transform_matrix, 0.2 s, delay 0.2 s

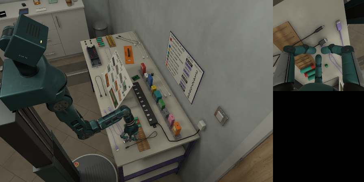R 392 -6 48, -17 -2 -99, -58 81 8, 16, tips 0 -16 136, 14 8 137, -14 8 136. Base. Camera 226 -608 1298, 22 60 -77, 95 -33 1
matrix: -0.794 -0.584 -0.167 0.392 -0.590 0.807 -0.020 -0.006 0.147 0.083 -0.986 0.048; gripper: 0.016; thumb: 0.000 -0.016 0.136; index: 0.014 0.008 0.137; middle: -0.014 0.008 0.136
base: 0.000 0.000 0.000

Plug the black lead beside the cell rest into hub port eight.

matrix: -0.798 -0.578 -0.169 0.385 -0.584 0.811 -0.020 -0.006 0.149 0.083 -0.985 0.029; thumb: 0.000 -0.016 0.137; index: 0.015 0.008 0.137
